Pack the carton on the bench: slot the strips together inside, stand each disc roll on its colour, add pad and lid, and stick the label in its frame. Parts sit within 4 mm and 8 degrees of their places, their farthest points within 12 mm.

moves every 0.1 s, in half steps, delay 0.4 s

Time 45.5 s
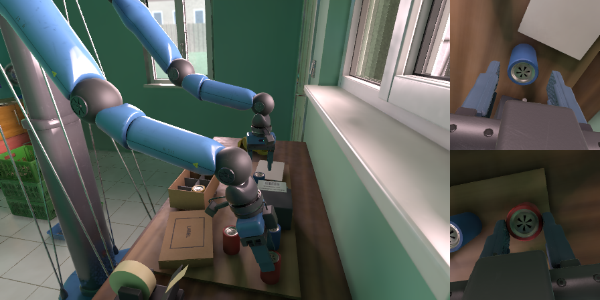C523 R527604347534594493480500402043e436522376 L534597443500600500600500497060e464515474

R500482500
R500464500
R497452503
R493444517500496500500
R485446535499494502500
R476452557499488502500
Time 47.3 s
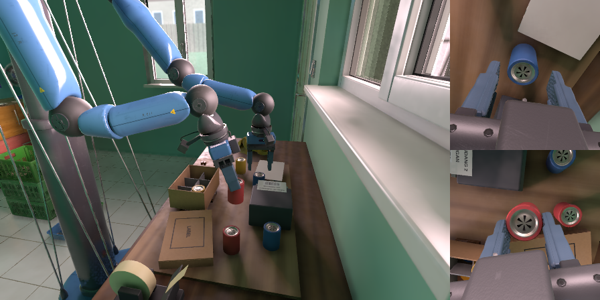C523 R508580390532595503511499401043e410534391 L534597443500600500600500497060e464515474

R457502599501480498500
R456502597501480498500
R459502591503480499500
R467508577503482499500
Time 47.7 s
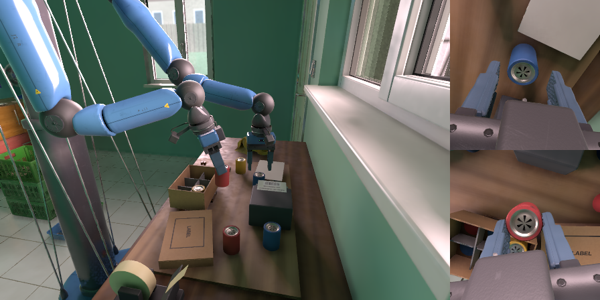C523 R499580411531595509527500404043e402536394 L534597443500600500600500497060e464515474

R474514561500486500500
R485514535500492500500
R494512515
hold
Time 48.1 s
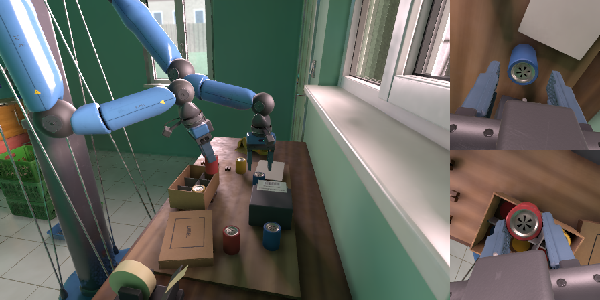C523 R489581432531594514541500409043e398536395 L534597443500600500600500497060e464515474

hold
R500498500
hold
L498500499500500500488
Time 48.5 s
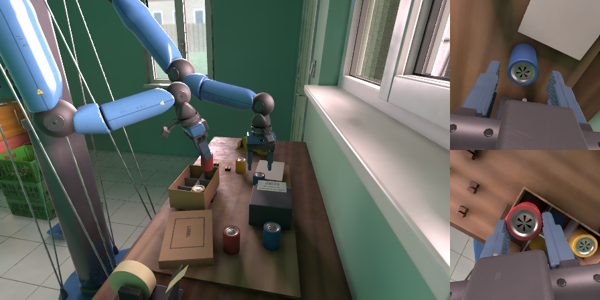C523 R486584441530594516547500412043e397536396 L534597443500600500600500497060e464515474

R499492497 L491498501500508500500
R495486491 L483498499499522497477
R488484473 L468496499497540497500
R481484453 L452492499495556496485
R474488434 L442490499494566493500
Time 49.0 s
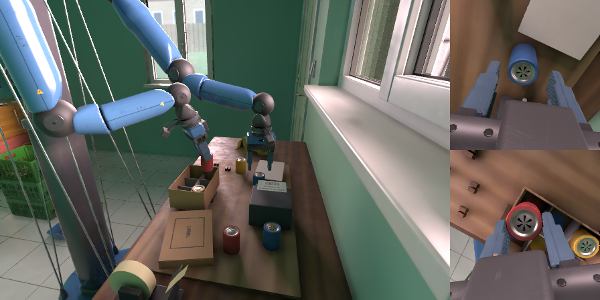C523 R486584441530594516547500412043e397536396 L534597443500600500600500497060e464515474

R471492425 L440492498495572491495
R470494422 L438492497496576489500
R472494427 L438492497496576489500
R479496443 L439492500496574489500
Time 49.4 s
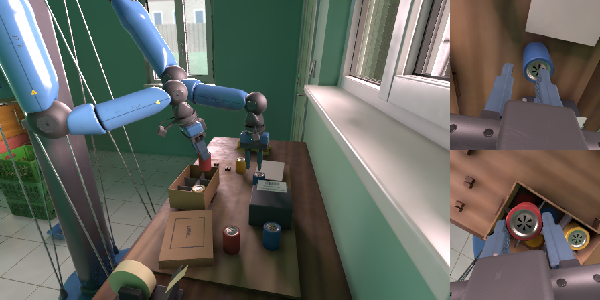C523 R484581437530594516547500412043e393536394 L529597443501600498597498475030e455522477

R486498461 L439492500498574488500
L439492500499576487500
R500498496 L439492500500576485500
R500498500 L440492498500574485500
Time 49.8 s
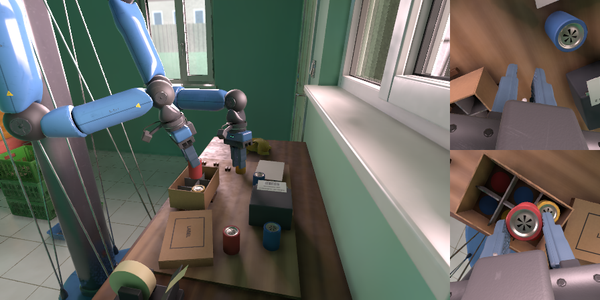C523 R477580419530594517547500412043e383536391 L514594442506599491563489423020e439531484

L440492498501574483500
L439492500502574481500
L437492499502574481500
L440492498502574479500
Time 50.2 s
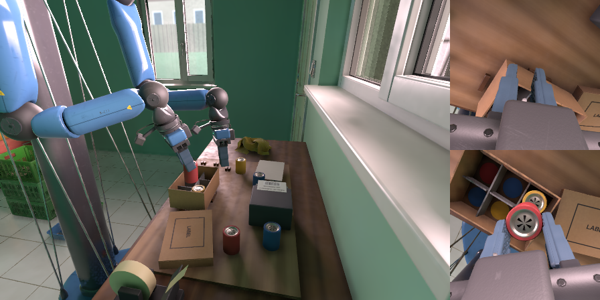C523 R475580414530594516547500412043e380536390 L501592442510598485510484402020e425535490

L442492499504570480500
L451500498503558482500
L461510499502546486500
L476520501501528492500
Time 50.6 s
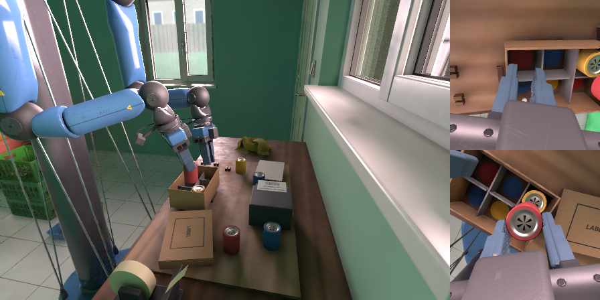C523 R475580414530594516547500412043e380536390 L487591442514597480454488412020e412537497

L489528500501512498500
L497538501500504500500
L498542504
L495534507
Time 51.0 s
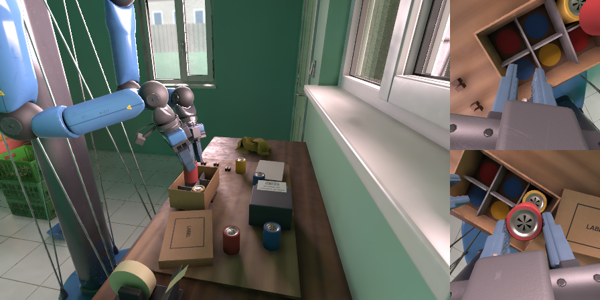C523 R475579414530594516547500412043e380536390 L477590442517595475422498437020e402536504

L493520510
L493508512
L491502511
L489500510
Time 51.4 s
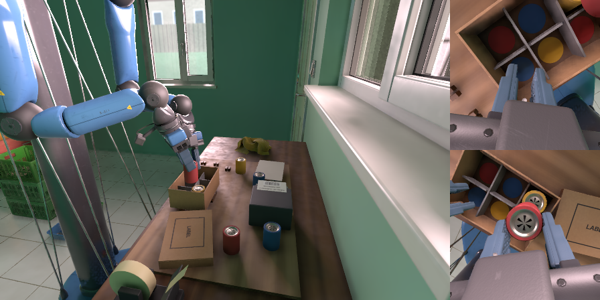C523 R475579414530594516547500412043e380536390 L475597442517595474416500445020e401536505

L491500511
L493498512
L493498512
L493498512
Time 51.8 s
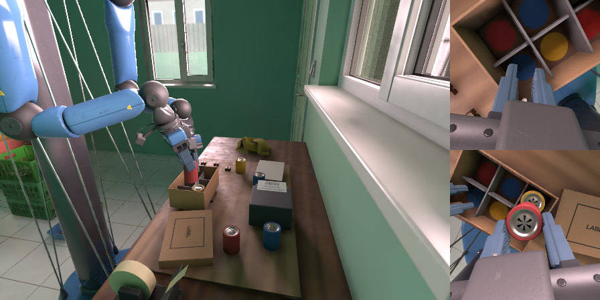C523 R475579414530594516547500412043e380536390 L474601444517595474416500445020e399535506

hold
L498498504
L503498499
L504498495
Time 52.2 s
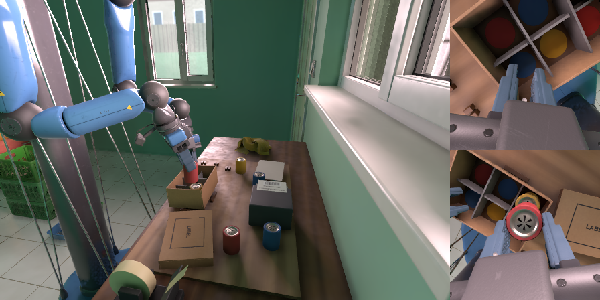C523 R475580414530594516547500412043e380536390 L472601446517595474416500445020e397535508

L505500493
L504500495
L503498497
hold
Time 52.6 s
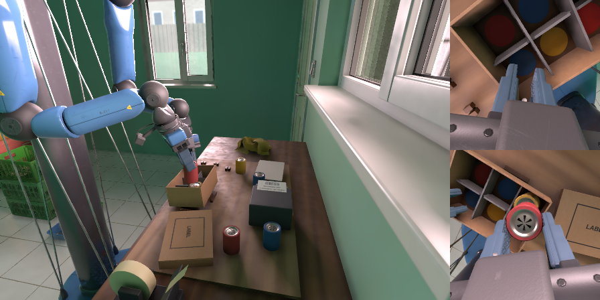C523 R475579414530594516547500412043e380536390 L471601447517595474416500445020e397535508

hold
L501500498
hold
hold
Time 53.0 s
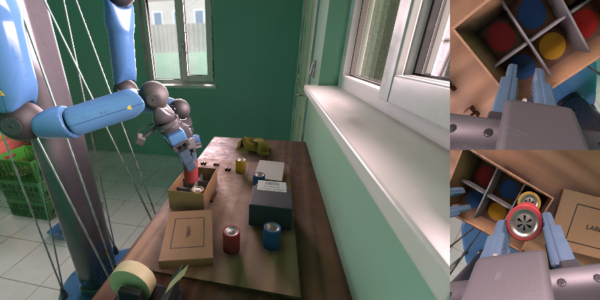C523 R475580414530594516547500412043e380536390 L472601445517595474416500445020e398535507

hold
L500494500
L499488502
L499476502
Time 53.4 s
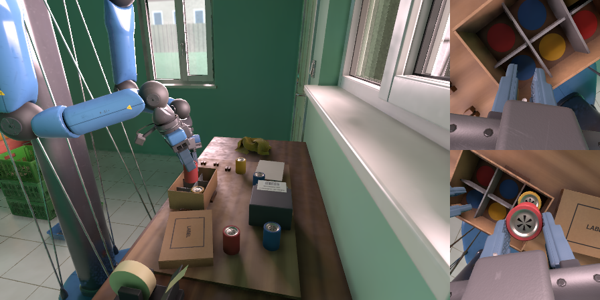C523 R475579414530594516547500412043e380536390 L472601445517595474416500445020e398535507

L500466500500498500509
L504458500499494502500
L513458499500488504519
L527470498498470510500
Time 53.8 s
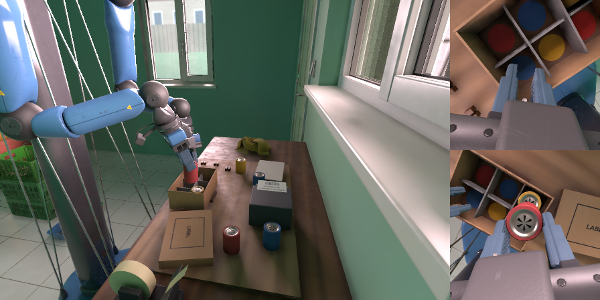C523 R475579414530594516547500412043e380536390 L473600445517595474416500445020e398535507

L540484498498454514530
L553498499497442518500
L559504499496434520510
L561508500498430519500
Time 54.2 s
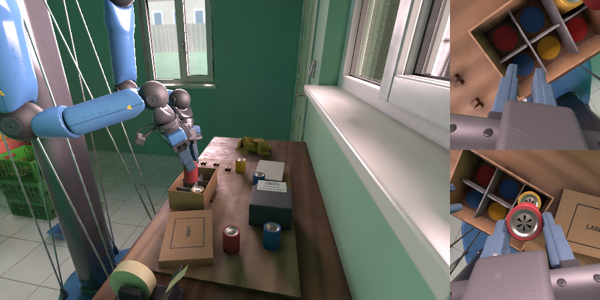C523 R475579414530594516547500412043e380536390 L473593445517595474418499443020e399535506

L560508497498430519500
L560508497499428517500
L560506497499428517500
L562506498500428515500
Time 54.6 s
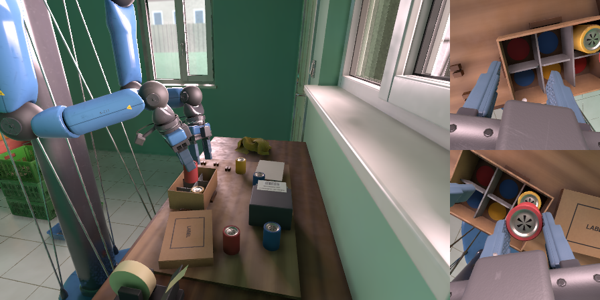C523 R475579414530594516547500412043e380536390 L483590445514596478445489417058e408537499

R501498503 L562508498501428513500
R503500512 L562508498501428513500
R509502525 L562506498502426512500
R517502546 L562506498503426512500
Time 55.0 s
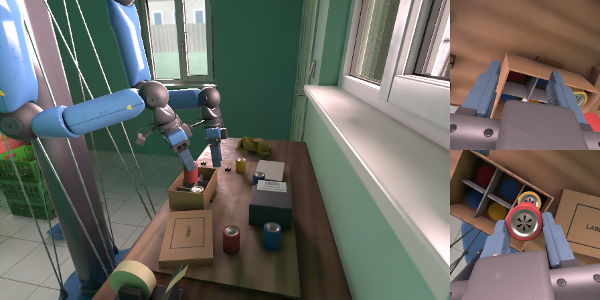C523 R475579414530594516547500412043e380536390 L496592444511598484498484401060e422536492

R522504566 L561508500504426511500
R526506576 L561508500505426509500
R527506579 L560506497505428509500
R525508569 L557504498504432506500
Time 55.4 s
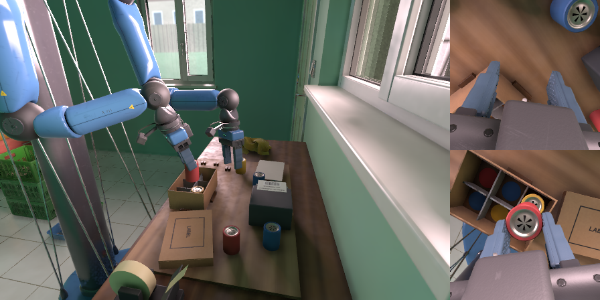C523 R476580416530594516547500412043e382536390 L510594444507599490552488415060e436532485

R520510559 L550504500505440504500
R512510538 L535504500504456502500
R504508517 L520500498502472501500
R500504504 L509500499502488501500
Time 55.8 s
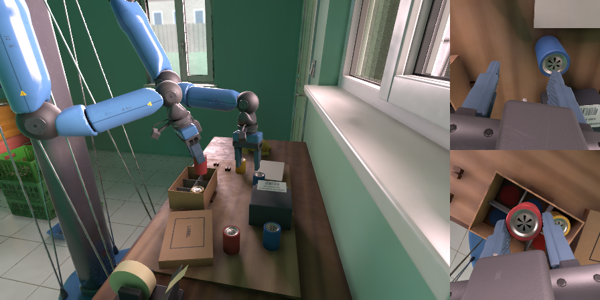C523 R482581432530594515547500412043e391537393 L525596443502600497592497462060e452524478

hold
L498498499500500500500
hold
R500500500500498500500
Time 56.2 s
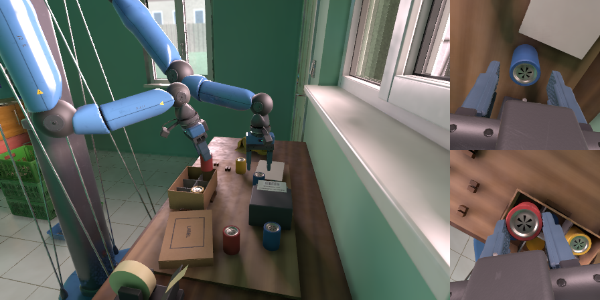C523 R485584441530594516547500412043e397536396 L534597443500600500600500496060e463516474

R497508501
R497520501 L500500500
R498540499
R498552499
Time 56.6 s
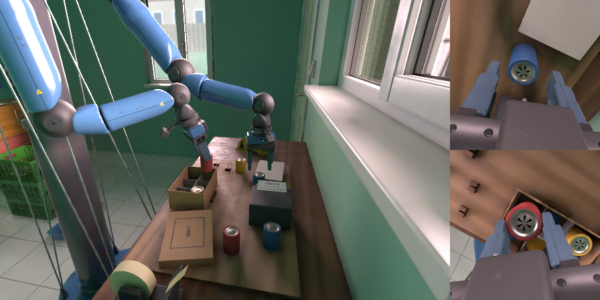C523 R485584441530594516547500412043e397536396 L534597443500600500600500497060e464515474

R498554499
R498548499
R500536500
R502524501
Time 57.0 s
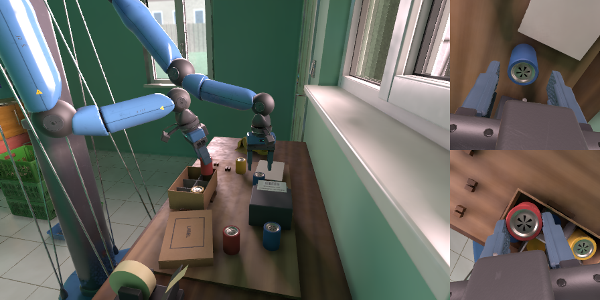C523 R485589442530594516548500412043e397536396 L534597443500600500600500497060e464515474

R501516503
R501514503500500500510
R500508500500500500504
hold
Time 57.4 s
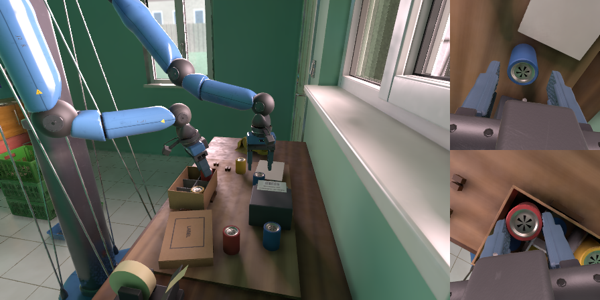C523 R485600441530594516548500412043e397536396 L534597443500600500600500497060e464515474

hold
hold
hold
hold
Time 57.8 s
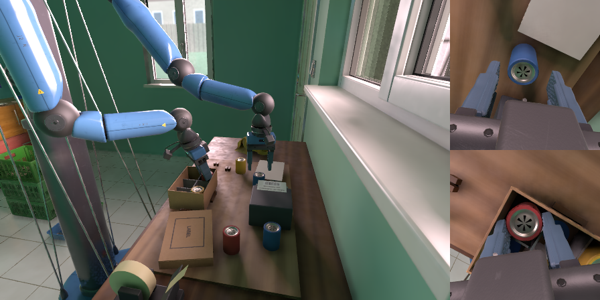C523 R485603442530594516548500412043e398536396 L534597443500600500600500497060e464515474

R499496502 L500506500
R497492501 L499514502
R496480498 L497522501
R496468500 L498528499
R494458498 L500524500
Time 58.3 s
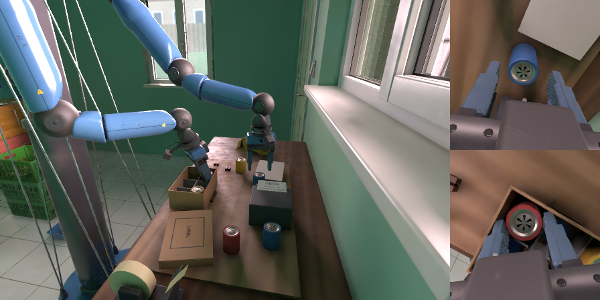C523 R485603442530594516548500412046e397536396 L534597443500600500600500497060e464515474

R500450496500500500505 L500516500500500500473
R512452481500506500500
R526460465500510500510
R542474444500516500500
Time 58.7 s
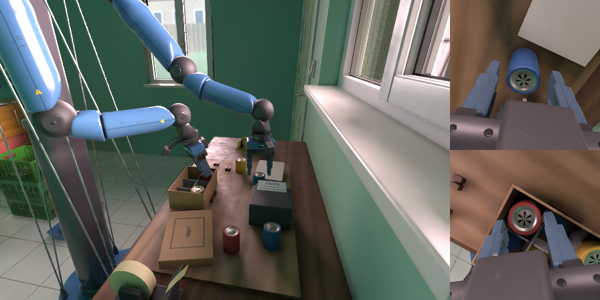C523 R484598441530594516548500412047e396536396 L534603443500600500600500497060e466513473

R554488425498522499514
R559496414498524499500
R562498411499526497500
R564500412499526497500
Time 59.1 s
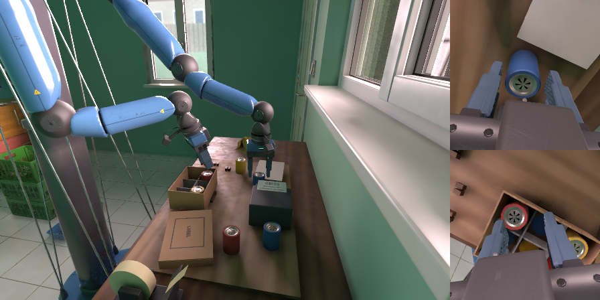C523 R488589436531594515543500410052e396536395 L534604443500600500600500497047e468511472

R562504411499526497500
R563508409499526497500
R563510409499526497500
R565512410500526496500
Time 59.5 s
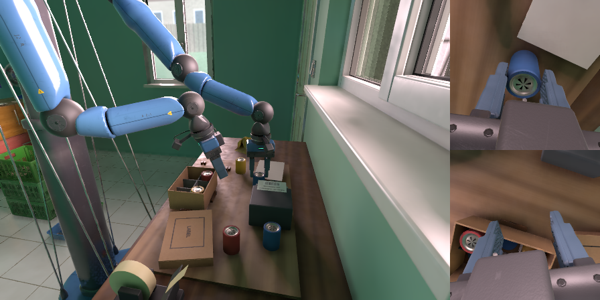C523 R501588417534594509526499403061e402536395 L534604443500600500600500497042e468512472

R565512410500526496500
R562512411500526496500
R560514415500526496500
R554518425500522496500
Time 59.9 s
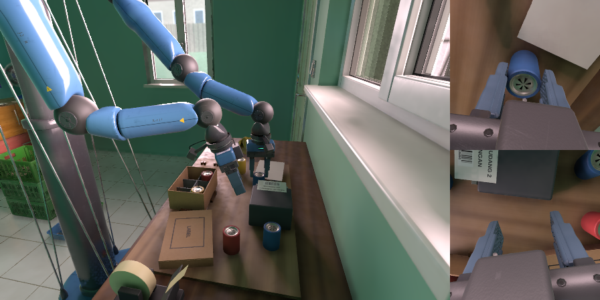C523 R515590397536593502507499400061e413534393 L534604443500600500600500497042e468512472

R543518440500518496500
R525516461499510497500
R512514481499506497500
hold
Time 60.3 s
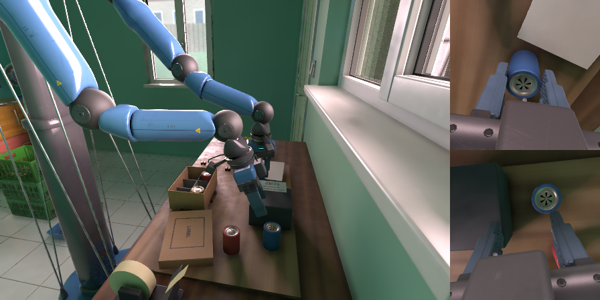C523 R529593378539592495487500401061e425529389 L534604443500600500600500497042e468512472

R500502500500500500500
R499500502
hold
hold
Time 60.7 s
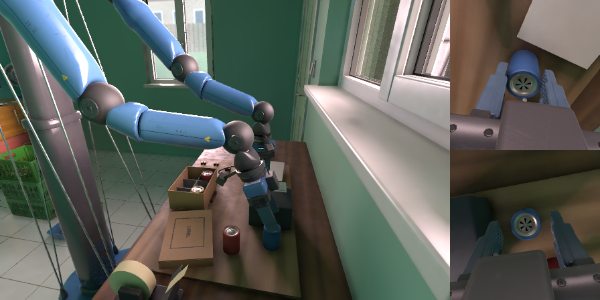C523 R534597370540591492480500402061e433525386 L534604443500600500600500497042e468511472

hold
L500494500
L497484501
L496468500500504500500
L491458501500512500500
L476452501500528500500
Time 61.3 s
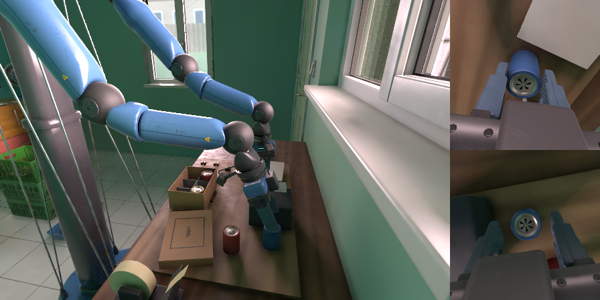C523 R534597370540591492480500402061e433525386 L534604443500600500600500497042e468512472

L459450500500544500500
L446454499500558500500
L437456499500570500500
L433458499500576500500
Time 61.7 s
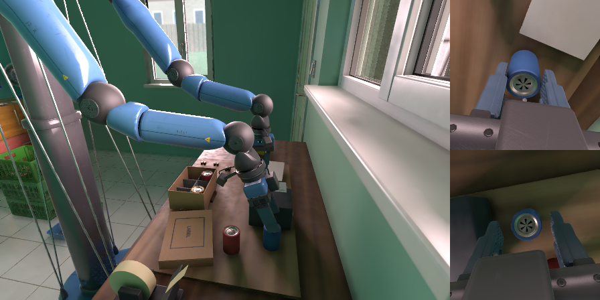C523 R534597370540591492480500402061e433525386 L533598443500600500600500493042e463516474

L435460500500576500500
L435468500499576502500
L435476500501576503500
L435486500502576501500
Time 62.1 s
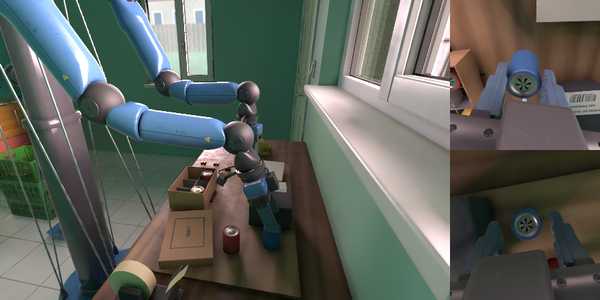C523 R534597370540591492480500402061e433525386 L520587443501600500584499446042e450525478

L435496500500576500500
L433500499500574500500
L434500498500574500500
L435502500500574500500
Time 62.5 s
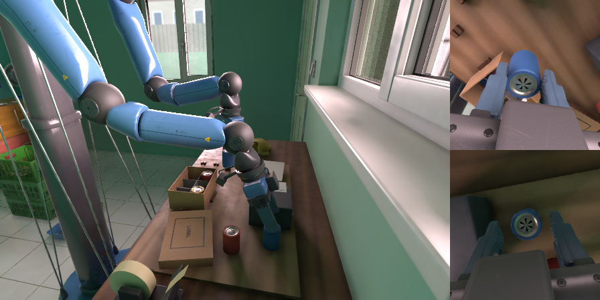C523 R534597370540591492480500402061e433525386 L508581443500600500548500412042e438531482

L436502501501574503500
L435502500501574503500
L437502499500572500500
L445506500500562500500
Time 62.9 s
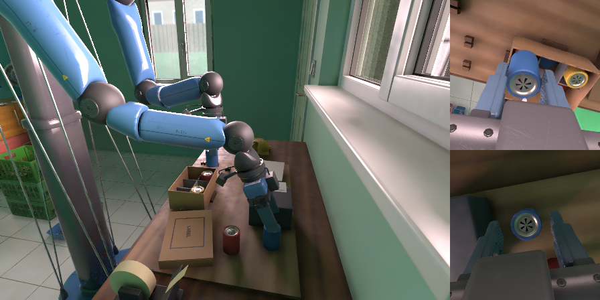C523 R534597370540591492480500402061e433525386 L491581443501600500486500401042e427534487

L458512502500550500500
L474514500500532500500
L487510499500514500500
L496506500499504502500
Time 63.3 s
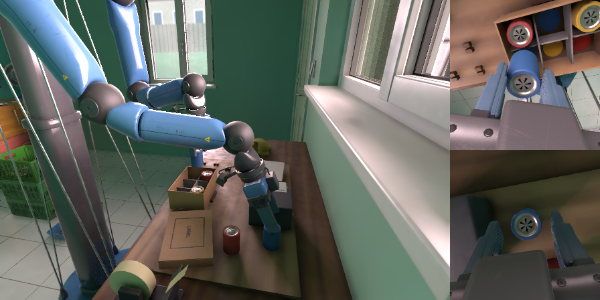C523 R534597370540591492480500402061e433525386 L479581443500600500441500419042e417536492

hold
L500498500500500500500
L500498500
L500500500
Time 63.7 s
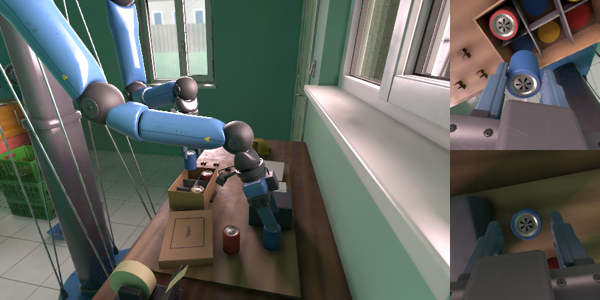C523 R534597371540591492480500402061e433525386 L473584443501600500422501437042e413536496

L500508500
L501520498
L501540498
L502554501
L499554502
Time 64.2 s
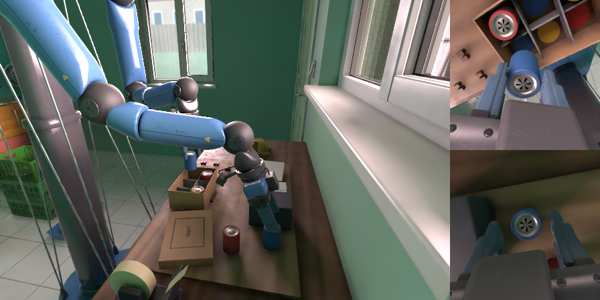C523 R534597370540591492480500402061e433525386 L473584443500600500422500437042e413536496

L500546500
L500536500
L500526500
L501516503
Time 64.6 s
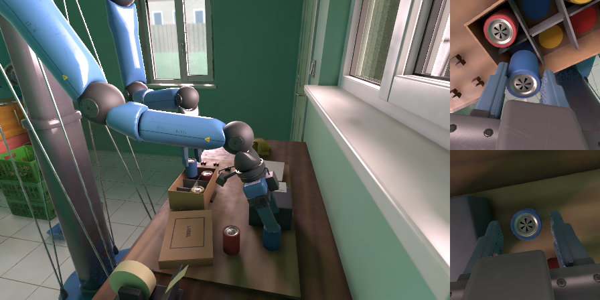C523 R534597370540591492480500402061e433525386 L473593443500600500422500437042e413536496

L501512503
hold
L500500500
hold
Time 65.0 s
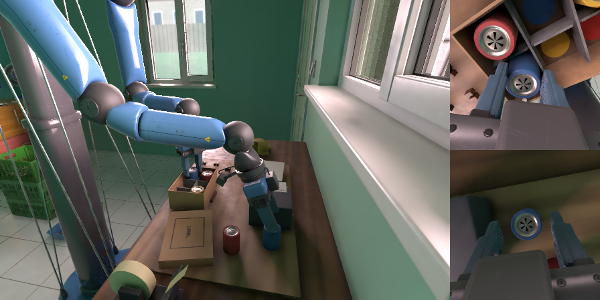C523 R534597370540591492480500402061e433525386 L473601443500600500422500437042e413536496

hold
L500500500500500500510
L500500500500500500504
hold
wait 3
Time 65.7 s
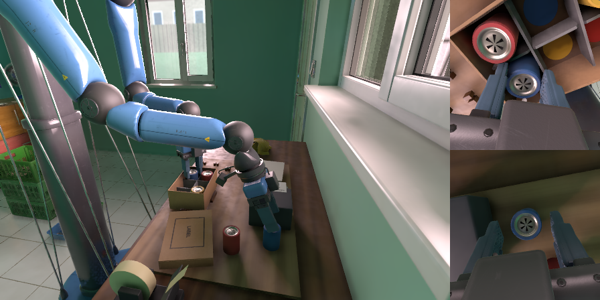C523 R534597370540591492480500402061e433525386 L473603443500600500422500437042e413536496

hold
R500506500 L500496500
R500512500 L500488500
R497522501 L500476500
R497528501 L499464502
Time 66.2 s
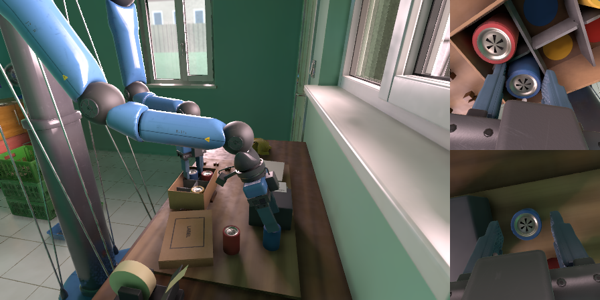C523 R534597370540591492480500402061e433525386 L474603443500600500422500437046e413536496

R497524501 L500452504
R499516502500500500473 L502446510497500497500
L506448527492500492500
R500500500 L510454548487500490500
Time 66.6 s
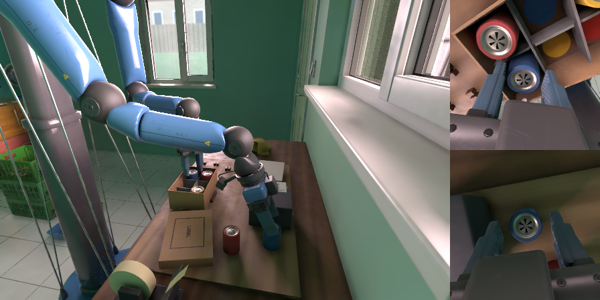C523 R534600371540591492480500402061e434525386 L474601443500600500422500437046e413536496

L513462571482500486500
L518468586477500482500
L519472587477502482500
L516476579479500482500
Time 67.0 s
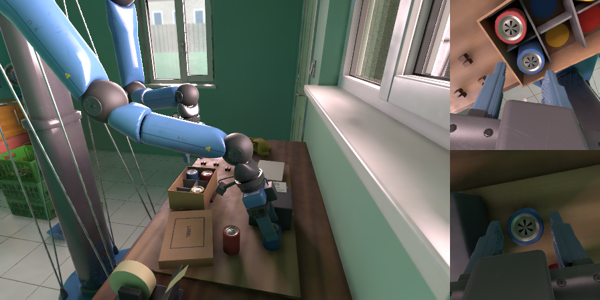C523 R533604371540592492480500402052e435524386 L475588448504600496422500437046e410537498

L512482558487500486500
L509490534491500490500
L506496516
hold
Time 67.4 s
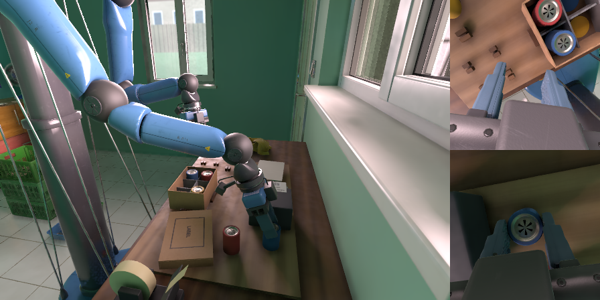C523 R533604371540592492480500402042e435524386 L478581466516596479422499438046e396535504

hold
hold
R500492500
R500484500
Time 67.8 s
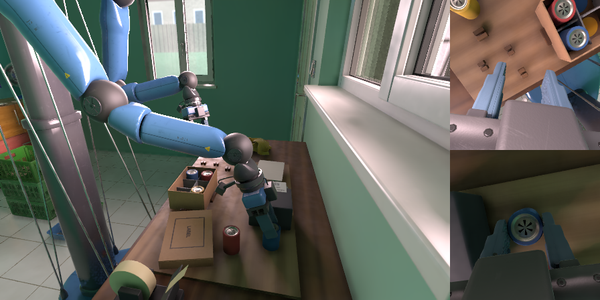C523 R533604371539592492480500402042e435524386 L480579472522594473422500438046e389534502

R500468500
R499454502
R497442503
R494436504
R487438516
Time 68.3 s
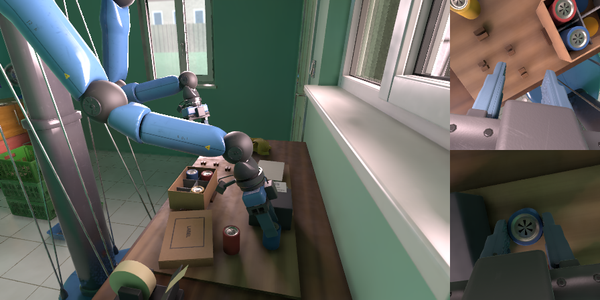C523 R533602371539592492480500402042e435524386 L480579472522594473422500438046e389534502

R474448530
R457462549
R445472563
R437480571
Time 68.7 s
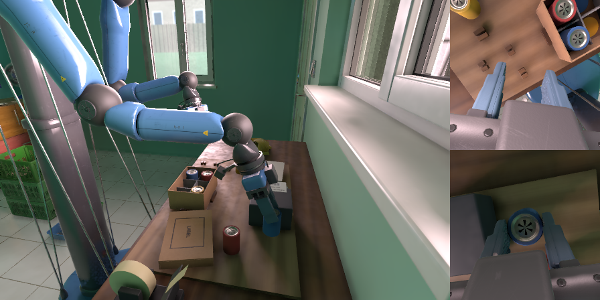C523 R533590371540591492480500402042e431526387 L480579472522594473422500438046e389534502

R435484575
R435490575
R435494575
R433498576
